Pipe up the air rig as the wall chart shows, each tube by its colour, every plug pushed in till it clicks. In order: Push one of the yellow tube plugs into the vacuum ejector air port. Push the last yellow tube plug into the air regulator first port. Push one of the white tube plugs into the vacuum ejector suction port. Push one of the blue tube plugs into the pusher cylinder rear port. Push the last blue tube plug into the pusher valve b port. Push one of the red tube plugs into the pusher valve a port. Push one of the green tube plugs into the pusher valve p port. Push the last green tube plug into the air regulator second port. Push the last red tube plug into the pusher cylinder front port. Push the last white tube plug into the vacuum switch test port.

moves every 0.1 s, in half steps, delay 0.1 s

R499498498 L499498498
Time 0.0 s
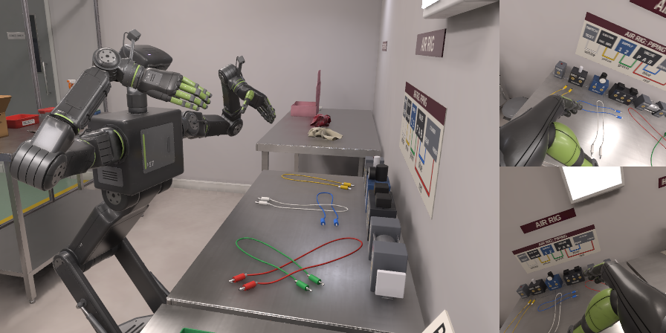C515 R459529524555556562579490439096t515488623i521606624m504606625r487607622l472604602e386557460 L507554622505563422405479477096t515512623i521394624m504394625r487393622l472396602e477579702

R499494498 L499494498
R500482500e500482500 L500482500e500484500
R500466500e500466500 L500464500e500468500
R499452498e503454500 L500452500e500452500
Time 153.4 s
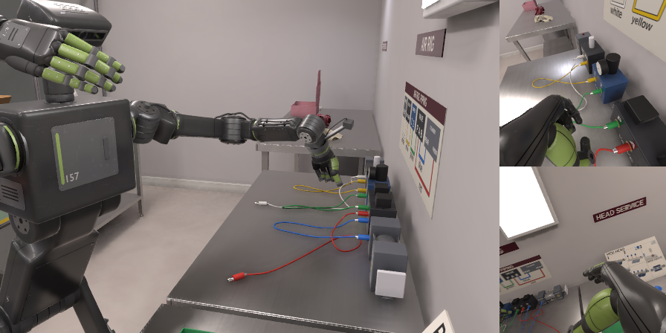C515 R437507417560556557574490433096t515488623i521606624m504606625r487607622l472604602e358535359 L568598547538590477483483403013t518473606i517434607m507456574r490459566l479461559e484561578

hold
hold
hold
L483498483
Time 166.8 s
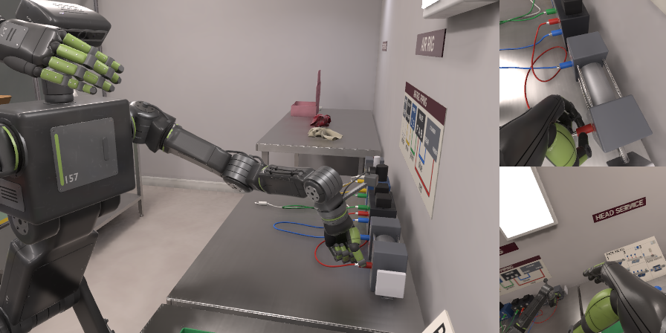C515 R436507417560556557574490433096t515488623i521606624m504606625r487607622l472604602e358535359 L564617458536579450482453413002t517465606i519442609m507455562r490457555l478458550e493578516

Lt500505500i502495500m500500501r500500501l500500501
L500496503t500509501i499490499m500501505r500503503l501503503
L497492505t500505501i497493499m500501506r500501505l501501504
L492480509t500501500i497497499m500500506r500501507l501502506
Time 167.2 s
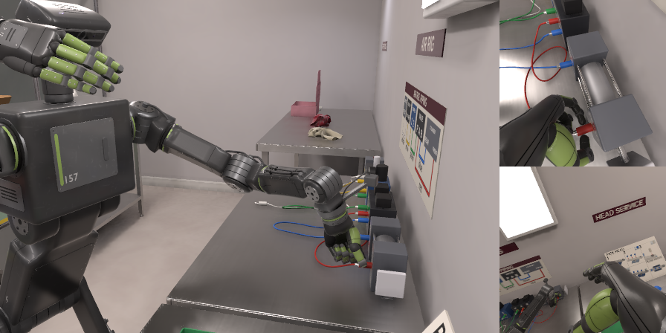C515 R436507417560556557574490433096t515488623i521606624m504606625r487607622l472604602e358535359 L564617458536579450482453413011t518471606i522435609m507455564r490458556l478459551e493578516

L486470512i497501499m500500506r500501506l501501505
L476456515m500500505r500500504l500500502
L465446517i498501500m500501504r500500502l500500502e506492529
L451444516r500500502e506492529
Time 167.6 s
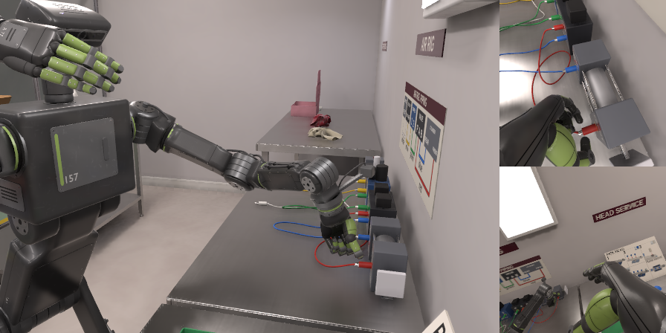C515 R436507417560556558574490433096t515488623i521606624m504606625r487607622l472604602e358535359 L561611460536579450482453413013t518473606i518433608m507456572r490459563l478461557e493578520

L444448514
L444458511l501500501
L454468508r500501501
L474482504
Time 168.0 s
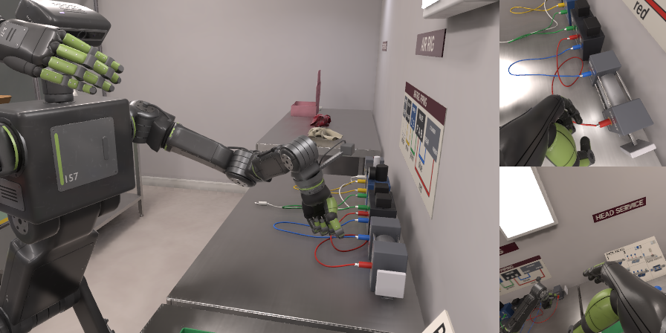C515 R436507417560556558574490433096t515488623i521606624m504606625r487607622l472604602e358535359 L550601462536579450482453413013t518472606i517433608m507457574r490459565l478461559e494578525

L491494502
hold
hold
hold
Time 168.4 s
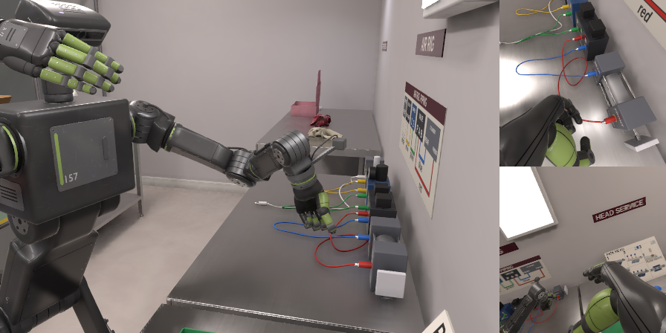C515 R436507417560556558574490433096t515488623i521606624m504606625r487607622l472604602e358535359 L547599462536579450482453413013t518472606i517433608m507457574r490460566l479461559e494578526

B499504500
B497511500
B494518500
B492525500
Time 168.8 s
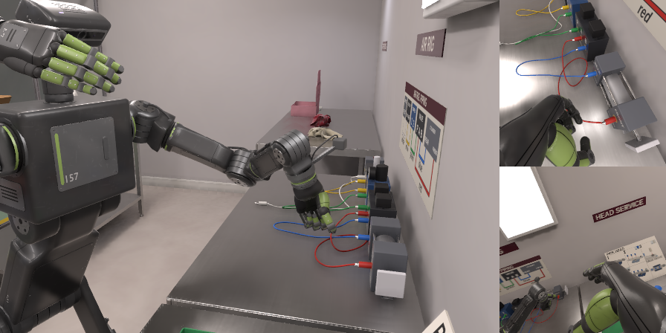C515 R436507417560555558574490433096t515488623i521606624m504606625r487607622l472604602e359535361 L547599463536579450482454413013t518472606i517433608m507457574r490460566l479461559e495578528

B490532500
L500498506 B488538500
B486544501
B484549501
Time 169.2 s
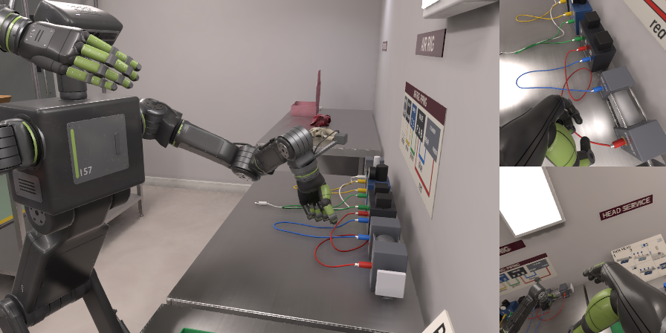C515 R440507432560556558574490433096t515488623i521606624m504606625r487607622l472604602e363534375 L551599478536579450482453413013t518472606i517433608m507457574r490460566l479461559e498578542

B483554500
B482558500
B480561501
B479563501
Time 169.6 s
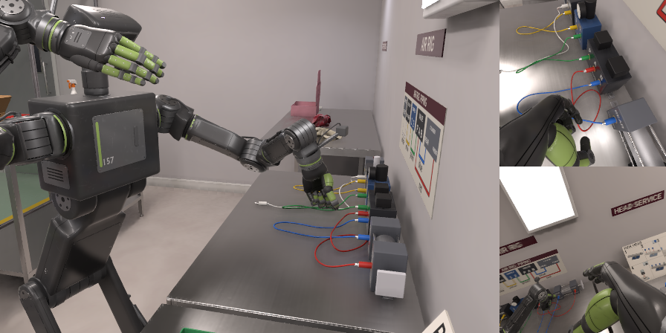C515 R446507455560555558574490433096t515488623i521606624m504606625r487607622l472604602e368535398 L557599501536579450482453413013t518472606i517433608m507457574r490460566l479461559e504578565

B479565500
B479566500
B479567501
B479568501
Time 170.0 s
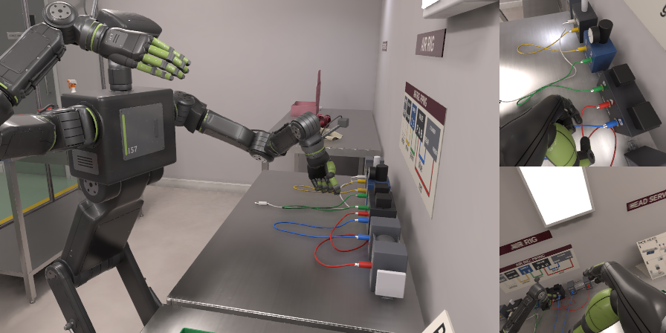C515 R453507485560556558574490433096t515488623i521606624m504606625r487607622l472604602e375535427 L564599531536579450482453413013t518472606i517433608m507457574r490460566l479461559e511578594

B479566500
B480564500
B481561501
B482557501
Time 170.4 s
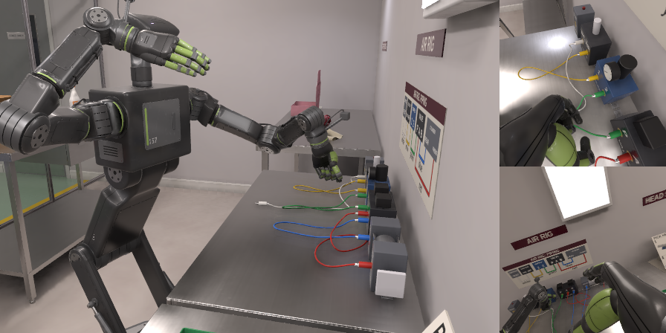C515 R461507514560556558574490433096t515488623i521606624m504606625r487607622l472604602e383535456 L572599560536579450483453413013t518472606i517433608m507457574r490460566l479461559e519578623

B482554500
B484549500
B486544500
B488537500
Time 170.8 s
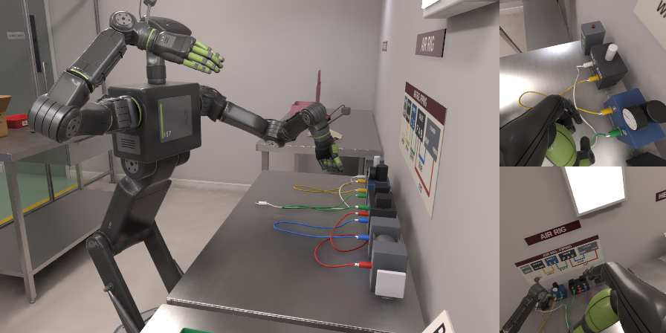C515 R468507539560556558574490434096t515488623i521606624m504606625r487607622l472604602e389535480 L578599585536579450483453413013t518472606i517433608m507457574r490460566l479461559e524578648

B490531500
B492525501
B494518500
B497511500
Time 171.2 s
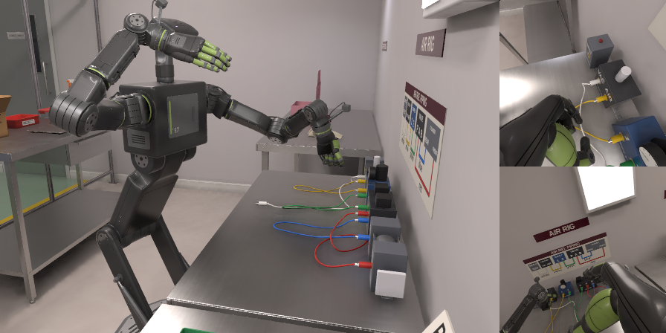C515 R471507553560556558574490434096t515488623i521606624m504606625r487607622l472604602e393535495 L581599600536579450483453413013t518472606i517433608m507457574r490460566l479461559e528578662

hold
hold
hold
hold
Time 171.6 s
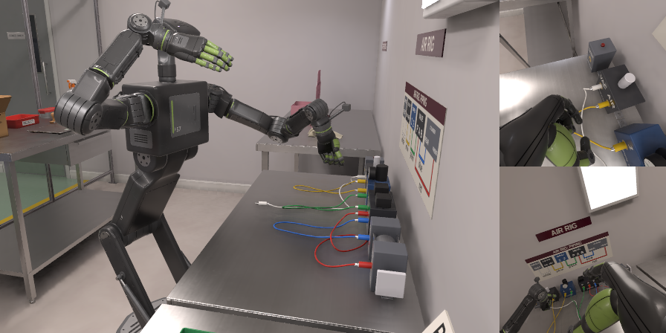C515 R472507556560556558574490434096t515488623i521606624m504606625r487607622l472604602e394535498 L582599602536579450483453413013t518472606i517433608m507457574r490460566l479461559e529578665

hold
hold
hold
hold
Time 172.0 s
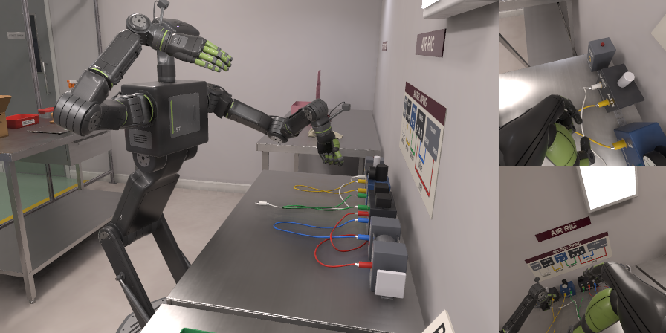C515 R472507555560556558574490434096t515488623i521606624m504606625r487607622l472604602e394535497 L582599602536579450483453413013t518472606i517433608m507457574r490460566l479461559e529578665

hold
L479498494500504500500
L464500489502508499500
L461500489503522497500
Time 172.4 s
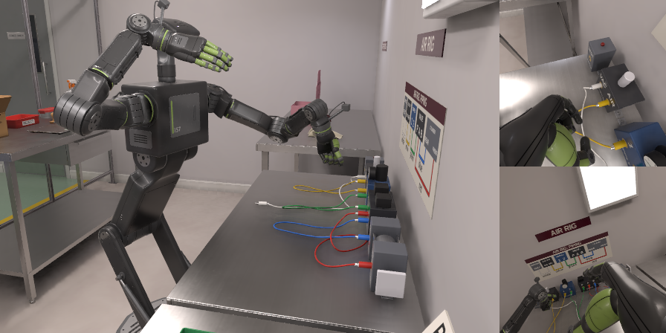C515 R472507555560556558574490434096t515488623i521606624m504606625r487607622l472604602e394535497 L580599601535579450482453414013t518472606i517433608m507457574r490460566l479461559e529578665

L464500489506538498500
L465500490506548498500
L467502489506552495500
L467502489506552495500
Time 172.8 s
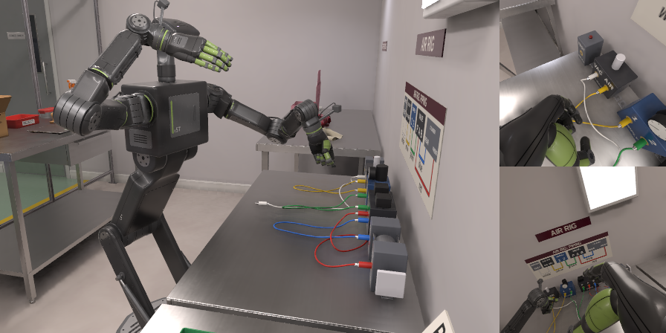C515 R472507555560556558574490434096t515488623i521606624m504606625r487607622l472604602e394535497 L572599598523581446460457419013t518472606i517433608m507457574r490460566l479461559e528580668

L466500487506554495500e502494530
L468500488505554493500e502492533
L470500489503554492500
L470502489503554492500
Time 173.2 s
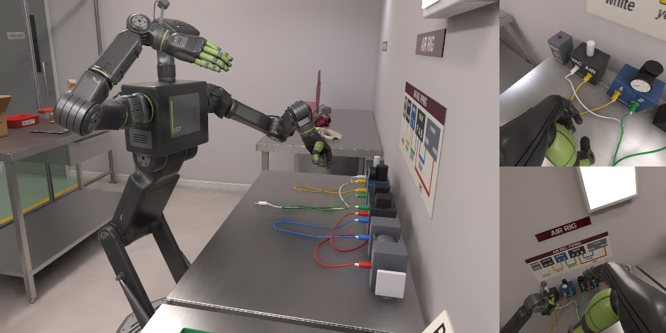C515 R472507555560556558574490434096t515488623i521606624m504606625r487607622l472604602e394535497 L564600595504583444429463440013t518472606i517433608m507457574r490460566l479461559e528579675

L470502489503554492500
L471502488502554493500
L471502488501554492500
L471502488499554490500
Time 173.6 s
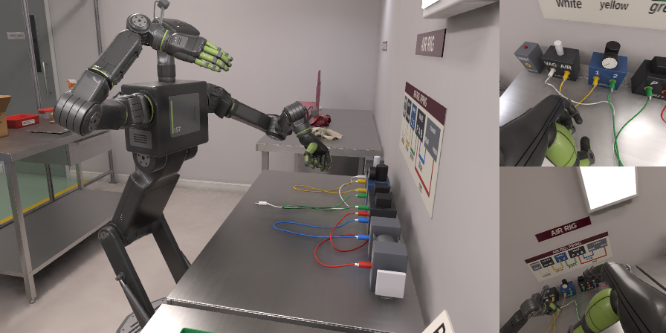C515 R472507555560556558574490434096t515488623i521606624m504606625r487607622l472604602e394535497 L558601592487585448409469472013t518472606i517433608m507457574r490460566l479461559e527579680

L472502489499552490500
L472502489498552491500e500492518
L470502489498552491500
L471502488498554491500
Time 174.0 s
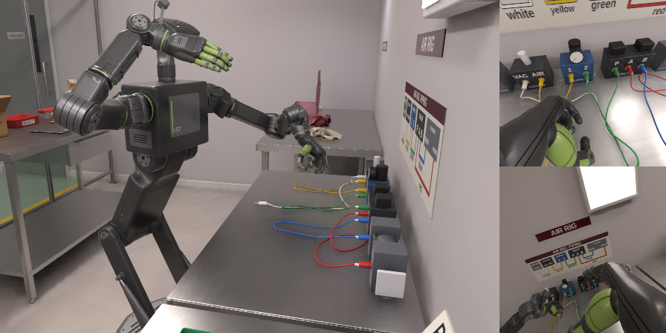C515 R472507555560556558574490434096t515488623i521606624m504606625r487607622l472604602e394535497 L551602589473586457404475511013t518472606i517433608m507457574r490460566l479461559e527579685

L471504488496554493500
L471504488495552491500
L470504489493552492500
L468506488493554492500
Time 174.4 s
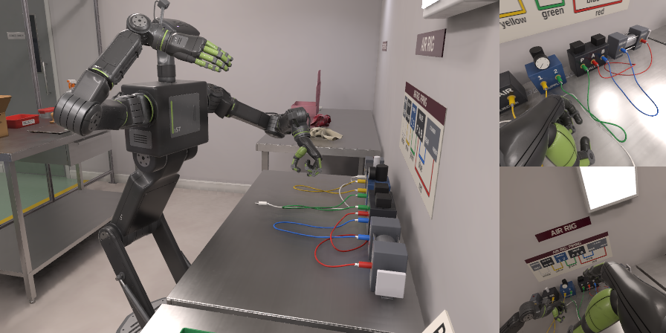C515 R472507555560556558574490434096t515488623i521606624m504606625r487607622l472604602e394535497 L545604587463587468414481548013t518472606i517433608m507457574r490460566l479461559e527578686

L468506488493554492500
L468508488493554495500
L470508489493554495500
L468508488490554495500
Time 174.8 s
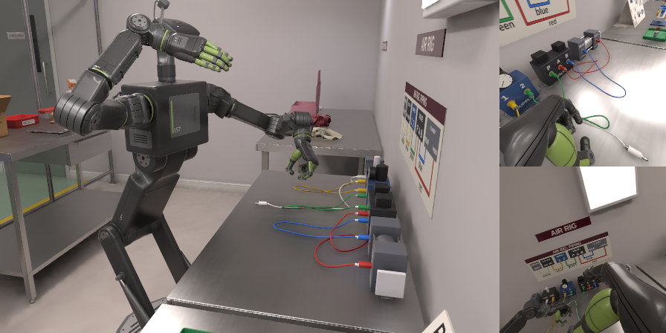C515 R472507555560556558574490434096t515488623i521606624m504606625r487607622l472604602e394535497 L538606584456588481440487579013t518472606i517433608m507457574r490460566l479461559e527580684

L466510487490554495500
L466512487492554497500
L466512487490554498500
L467514489492552499500
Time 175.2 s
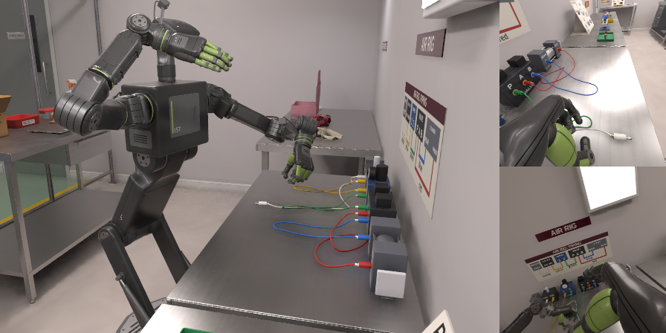C515 R472507555560556558574490434096t515488623i521606624m504606625r487607622l472604602e394535497 L531608582453588495476493597013t518472606i517433608m507457574r490460566l479461559e527582678

L468518490492548499500
L469520492494538500500
L474522494494528500500
L476526497497516500500
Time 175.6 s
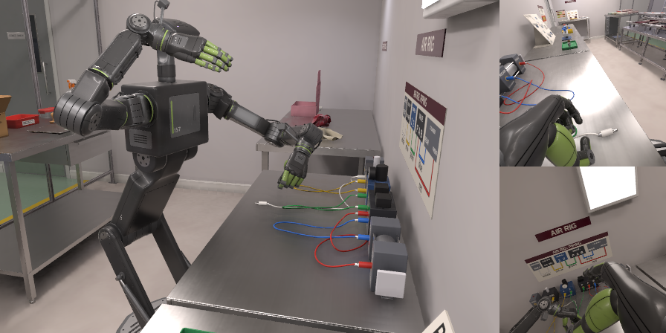C515 R472507555560556558574490434096t515488623i521606624m504606625r487607622l472604602e394535497 L524613579453588506511499599013t518472606i517433608m507457574r490460566l479461559e526584669

L480528498
L489518502
L497504503
hold
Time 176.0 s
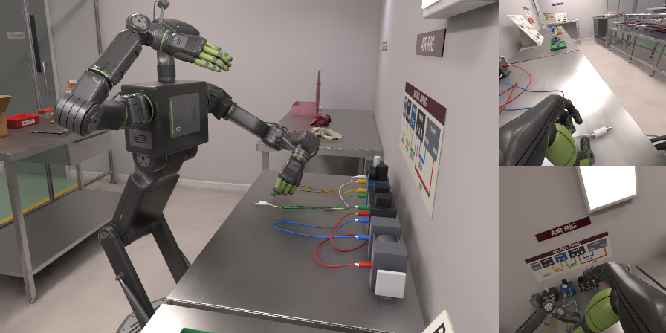C515 R472507555560556558574490434096t515488623i521606624m504606625r487607622l472604602e394535497 L520618578454588509518500598013t518472606i517433608m507457574r490460566l479461559e524587667

hold
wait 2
L501498504
hold
hold
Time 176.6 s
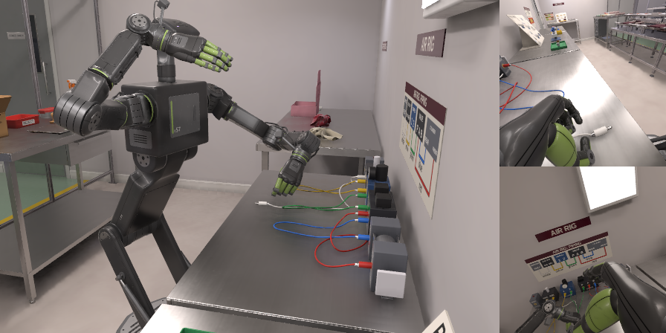C515 R472507555560556558574490434096t515488623i521606624m504606625r487607622l472604602e394535497 L520618579454588509518500598013t518472606i517433608m507457574r490460566l479461559e524587667

hold
L483510504500498500500
L468524506500496500500e493512516
L466536506
L470540505498496501500
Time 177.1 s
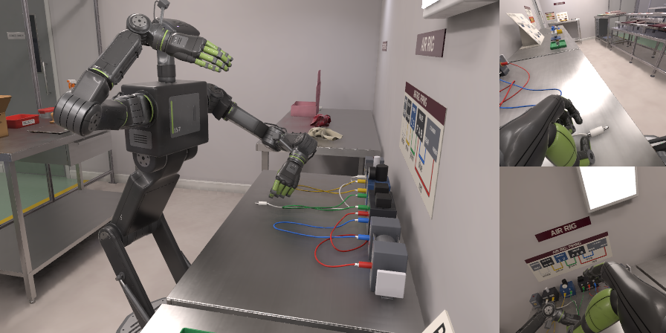C515 R472507555560556558574490434096t515488623i521606624m504606625r487607622l472604602e394535497 L517621579454588508516500599013t518472606i517433608m507457574r490460566l479461559e524588669

L478538505
L487528503
L494514502
hold
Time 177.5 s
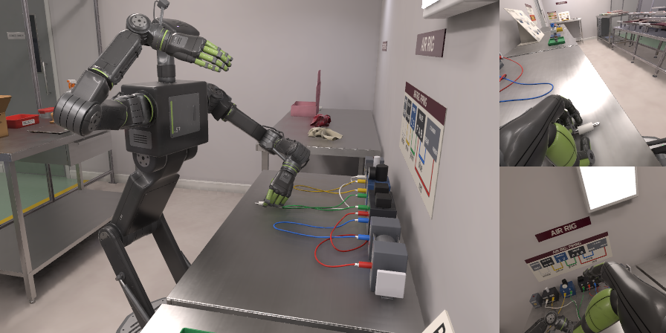C515 R472507555560556558574490434096t515488623i521606624m504606625r487607622l472604602e394535497 L512629580453588507515500599013t518472606i517433608m507457574r490460566l479461559e521592671

hold
Lt499499501i500502500
Lt500495501i501505500
Li501505500
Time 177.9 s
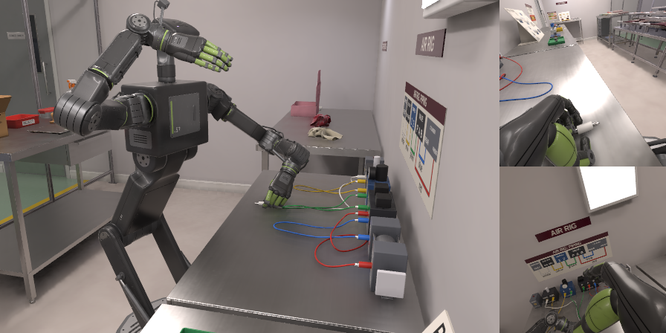C515 R472507555560556558574490434096t515488623i521606624m504606625r487607622l472604602e394535497 L512629580453588507515500599011t518472606i517435608m507457574r490460566l479461559e521592672

Li501505500
Lt499498500i500505500
Li500505500
Lt499498500i500501500
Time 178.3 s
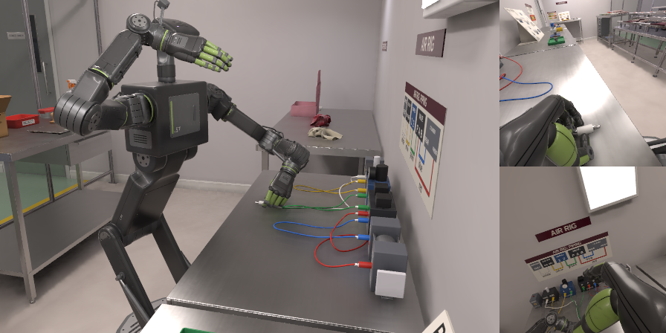C515 R472507555560556558574490434096t515488623i521606624m504606625r487607622l472604602e394535497 L512629580453588507515500599004t518467607i518441608m507457574r490460566l479461559e521592672

Lt500496498i501506497r500500499
Lt501487493i503513492m500500497r500500497l500500498
Lt502481488i504520487
Lt501482490i503518489m500500497r500500497l501500497
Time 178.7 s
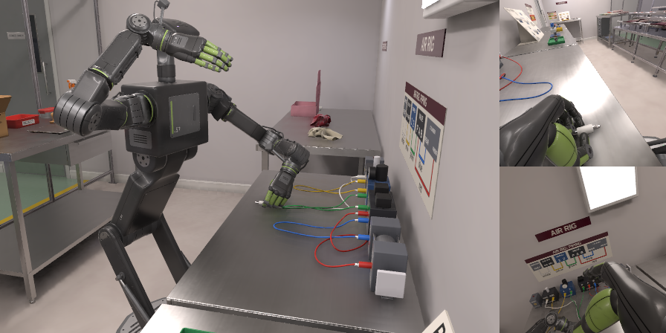C515 R472507555560556558574490434096t515488623i521606624m504606625r487607622l472604602e394535497 L512630580453588507515500599001t518466606i520443607m507457572r490460564l479461558e521593672

Lt501481489i503519488m500500497r500500497
Lt502480488i504520487m500500497r500500497l501499498
Lt502479487m500500497r500500497l500500498
Lm500500497r500500497l500500498
